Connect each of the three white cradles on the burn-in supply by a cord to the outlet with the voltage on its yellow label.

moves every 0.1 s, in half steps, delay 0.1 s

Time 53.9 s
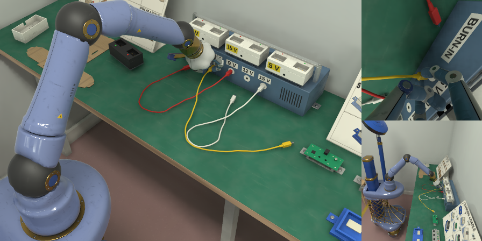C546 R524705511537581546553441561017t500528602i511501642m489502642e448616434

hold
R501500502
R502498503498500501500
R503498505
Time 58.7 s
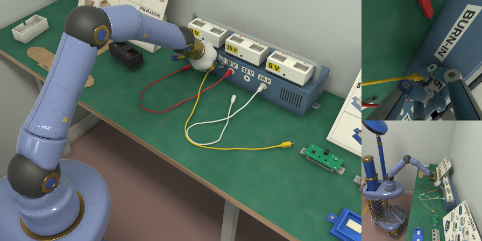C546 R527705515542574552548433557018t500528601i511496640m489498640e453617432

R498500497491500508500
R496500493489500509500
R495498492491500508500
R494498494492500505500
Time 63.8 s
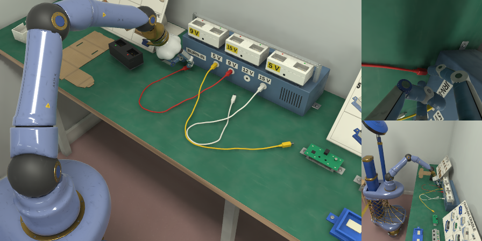C546 R501713524544586526574449544031t500528602i519510646m482510646e425626451

R500506500
hold
hold
hold
R502504499502498499500
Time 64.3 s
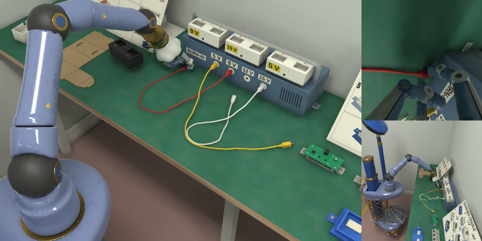C546 R501714524544586526574449543031t500528603i519510646m482510646e425627452

R502506499502496499500
R502506499500496500500
hold
R500502500
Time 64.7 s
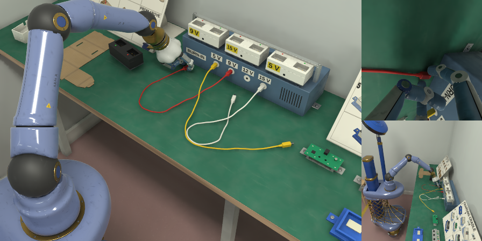C546 R501715524544585527573448544031t500528602i519510646m482510646e425627452

hold
hold
hold
Ri487493497m513493497
Ri483491491m517490491
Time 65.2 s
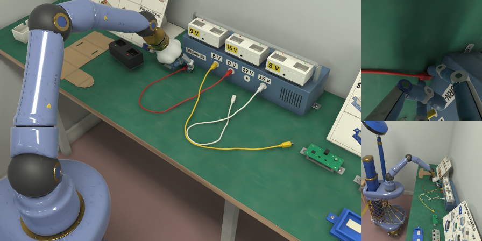C546 R501715524544586527573448545031t500528602i519510646m482510646e426627452

Ri483491490m517490490
Ri483492489m517491489
Ri482495489m519495489
Ri480498488m520498488
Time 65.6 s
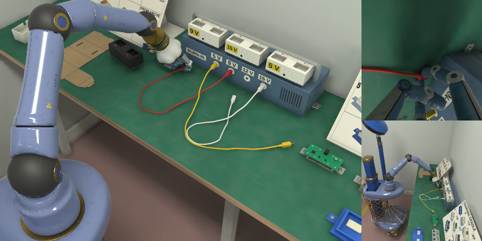C546 R501715524544586527573448545018t500528603i511502642m489501643e426627452

Ri480500489m520500489
hold
Rt500500499
hold
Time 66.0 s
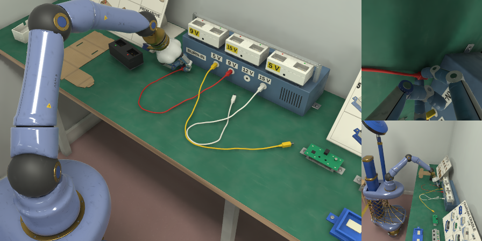C546 R501715524544586527573448545017t500528602i511502642m489501642e426627452

hold
R502494499
R502484499
R501468497
R501456497500496500500
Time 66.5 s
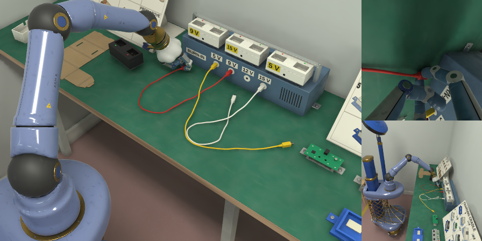C546 R501714524544586527573448545017t500528602i511502642m489501642e426626451

R504444491502490499500
R509434485502482499500
R515428479503476498500
R519430478503472498500
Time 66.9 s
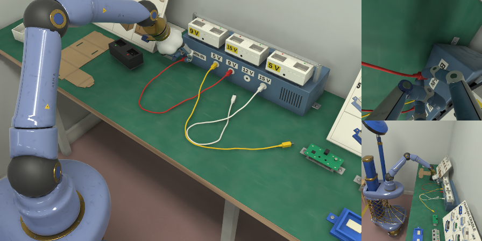C546 R502703522543585531569447549017t500528602i511502642m489501642e427620445

R524442478503470498500
R528454480503472498500
R526468486503476498500
R521478492502482499500
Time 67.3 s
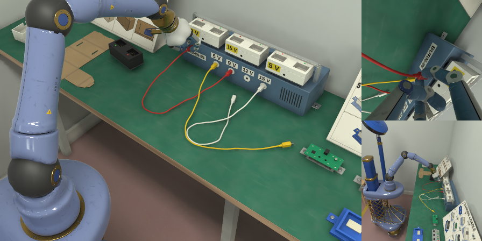C546 R507690518537583542556444561017t500528602i511502642m489501642e434611434

R515488498
R512494500
R506498501501500502500
R503500501
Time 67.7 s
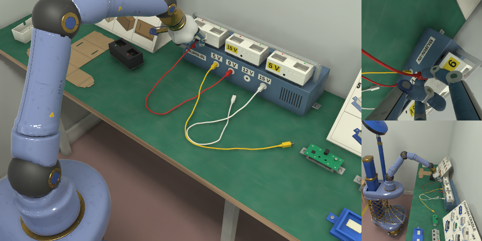C546 R510687518534582545551443565017t500528602i511502642m489501642e438611431

R500500500
hold
hold
R501500502501498497500
R503500505
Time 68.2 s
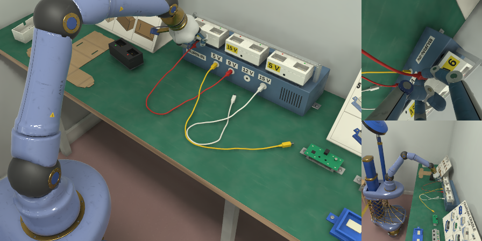C546 R510686518534582546551443565017t500528602i511502642m489501642e439611431

R506500510502496499500
R509500511502496499500
R507500507
R503498505
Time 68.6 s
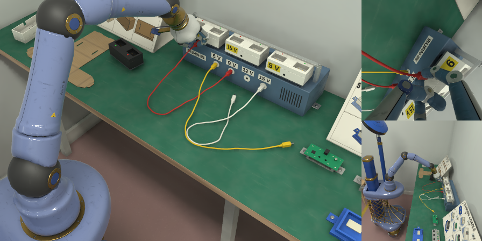C546 R512687519534582547548442566017t500528602i511502642m489501642e440611431

hold
hold
hold
R500500500
hold
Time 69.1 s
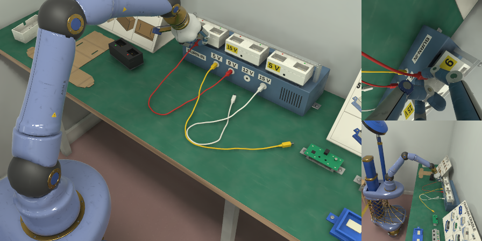C546 R512687520534581547548442566017t500528602i511502642m489501642e440612432

R503500501
R504498502499500503500
R505498504501502502500
R503500505501502497500
R503502505498504489500
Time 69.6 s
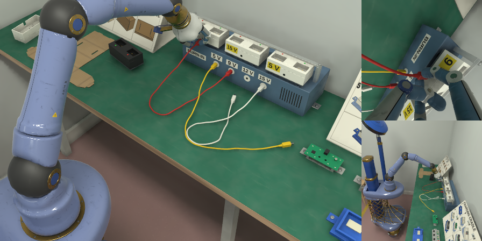C546 R513686521534582547549442565017t500528602i511502642m489501642e441612432

R504502507496506483500
R506500510491506475500
R506500513488504470500
R507500515491502470500
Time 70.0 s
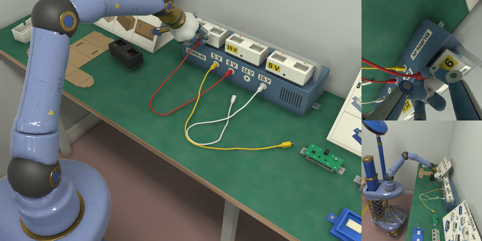C546 R513687522546578542543439566017t500528602i511500641m489500642e436613436

R509500513495500477500
R511502510506500498500
R513504509518502517500
R515502505523502525500
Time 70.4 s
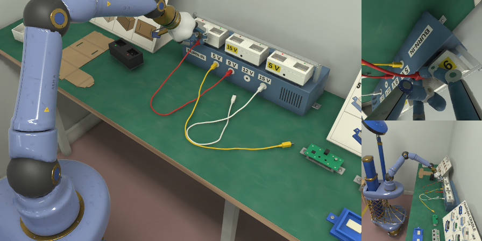C546 R514687523553574541537436567018t500528602i511497640m489497640e430615439

R513502506526500529500
R512504504527498530500
R509502504526498529500
R509504504526500529500
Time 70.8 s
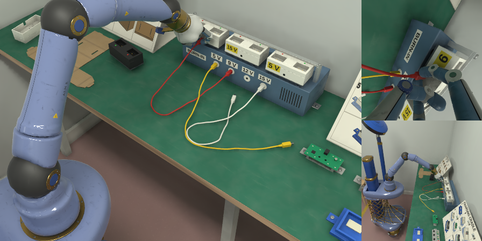C546 R515687523536575555553434554018t500528602i511497640m489498640e442612432

R509504504523500525500
R509504506506500506500
R505502508488500484500
R503502512478500474500
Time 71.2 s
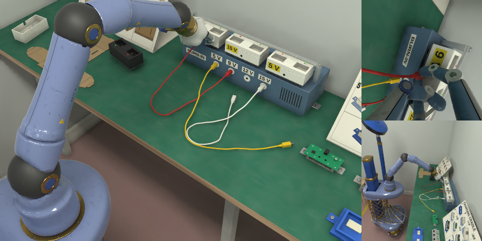C546 R515686523529573562559435549018t500528602i512497640m490498640e450612426

R505502511478500474500
R505502508485500481500
hold
hold
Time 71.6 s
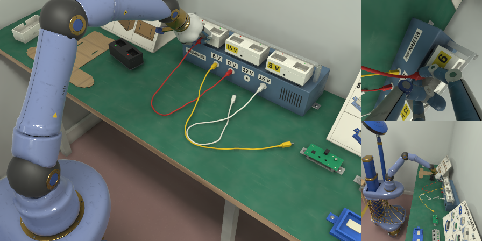C546 R515686524540575553549434557018t500528602i512497640m489497640e441613432

hold
R504502502495500503500
R499502498490500506500
R497502495488500508500
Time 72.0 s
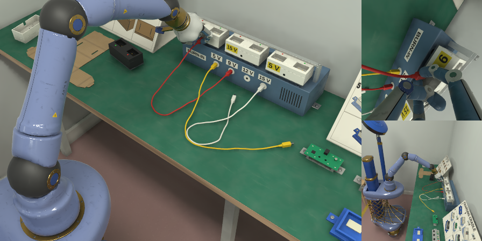C546 R515686524540576552549435558018t500528602i512498640m489497640e441613433

R495500492488500508500
R496500493492500505500
R497498495
R497498495498500501500
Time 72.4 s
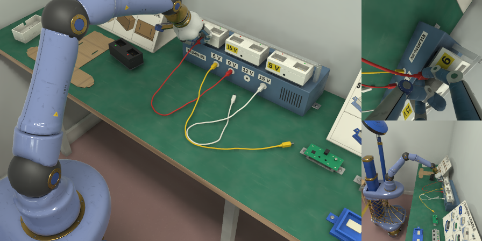C546 R514687522536582546552442563018t500528602i512503642m490503642e441614434

hold
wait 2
Rt500500501i499502498m501502497
Rt500500499i508505499m492505499
hold
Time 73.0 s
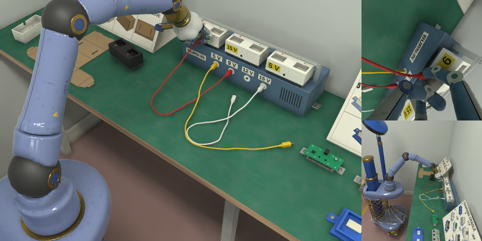C546 R514687522535582545552443563019t500528602i512504643m489504643e441614434

Ri509504498m491504498
R500500500i507504501m492504501
Ri502502504m497503504
Rt500500501i496500503m502501503
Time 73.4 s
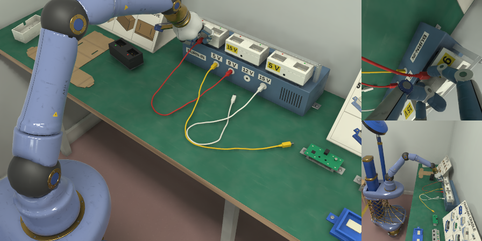C546 R513686522536582545552443563031t500528601i520509641m481508641e441613434

Ri495499503m504500503
Rt500500501i497500502m503499502
Rt500500501m501500502
hold
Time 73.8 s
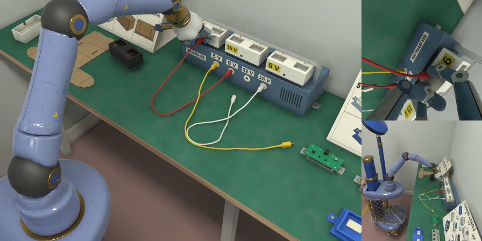C546 R513686522536582545552443563031t500528602i518510645m481511645e441613434

hold
R498494497
R494486490
R484474479
R477464472
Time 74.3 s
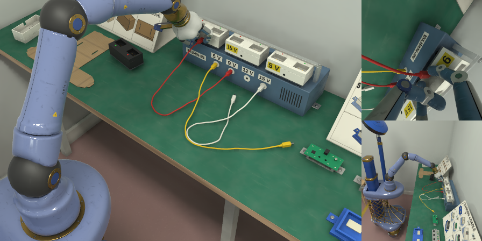C546 R513685521536582545552443563031t500528602i518511646m481511646e440612433

R477458460498498501500
R482462450498494501500
R497476443497490502500
R512494440497486502500e504484462
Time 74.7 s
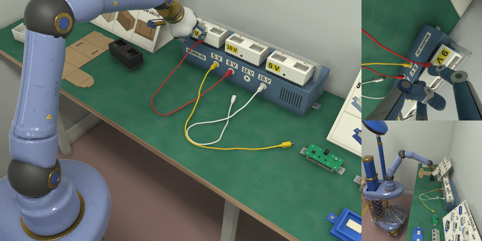C546 R509677513535582546551443564031t500528602i518511646m481511646e436606424

R535520440495480503500e524494475
R554542439495474503500
R572560442495474503500
R578570443495476503500
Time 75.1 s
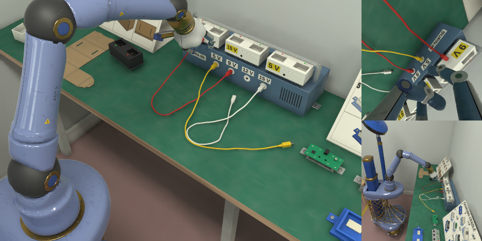C546 R515681500527584548542445572031t500528602i518511646m481511646e441604418

R578568448497478502500
R571562452498482501500
R560550459497490499500
R547540470497494499500
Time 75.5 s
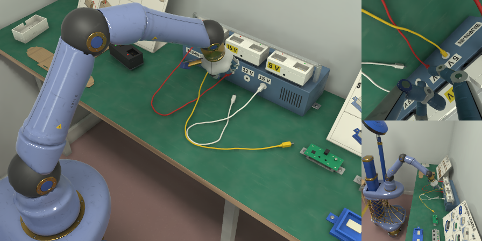C546 R531695489518585549531448580031t500528602i518511646m481511646e457611417

R532528480
R520516487
R508506495
R503502498
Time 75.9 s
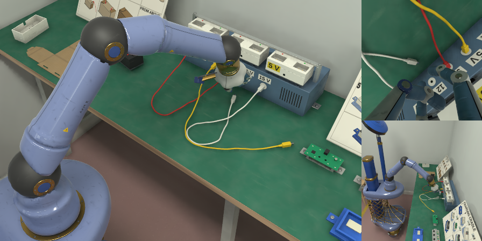C546 R539701485517586548528449581031t500528602i518511646m481511646e464615417

hold
hold
R499506498
R501516497
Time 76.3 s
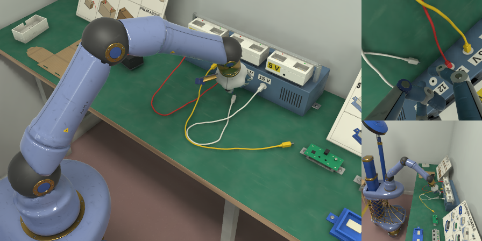C546 R539702484517586548528449581031t500528602i518511646m481511646e465615417

R500530496
R500538493500502500500
R500540493
R500538496
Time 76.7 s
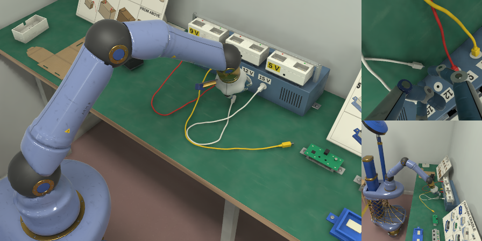C546 R540707483517586548529449581031t500528602i518511646m481511646e466617417

R499528498
R500516500
hold
R500502500
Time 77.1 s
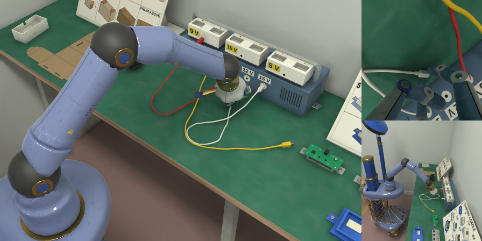C546 R540713483518586548529449581031t500528602i518511646m481511646e469618417

hold
hold
R500502500
R500504500503500501500
R500504500
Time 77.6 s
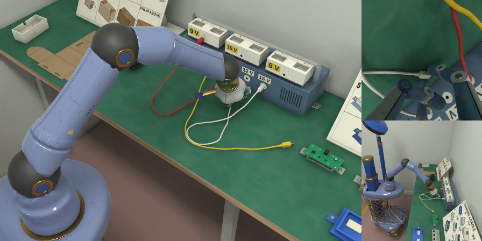C546 R540714483518586548529449581031t500528602i518511646m481511646e469619417

R499504498500498500500
hold
hold
hold
Ri488493497m512493498
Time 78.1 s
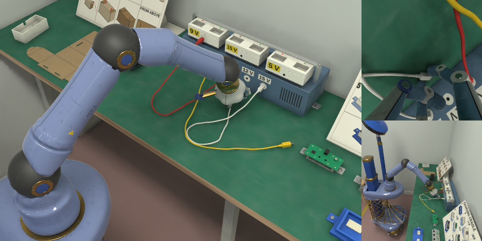C546 R539715483517586549528448581031t500528602i518511646m481511646e470619417

Ri483490491m517490491
Ri483490490m517490490
Ri483491489m517491489
Ri482495488m519495488
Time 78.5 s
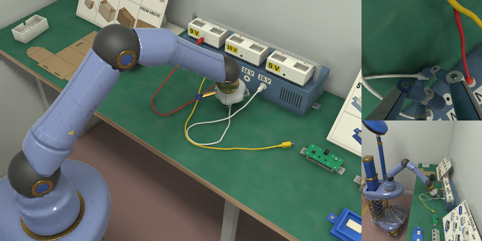C546 R539715483517586549529448581018t500528602i511502642m488502643e470619417

Ri480498488m521499488
Ri481500489
hold
Rt500500499
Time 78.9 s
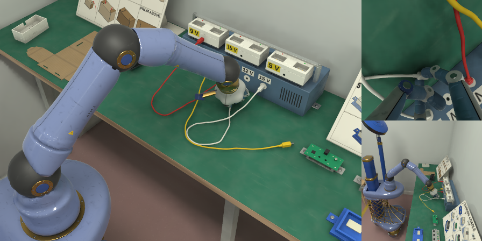C546 R539715483517586549529448581017t500528602i511501642m489502642e470619417

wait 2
R500492500
R500484500
R500470500500502500500
R499456503500504500500
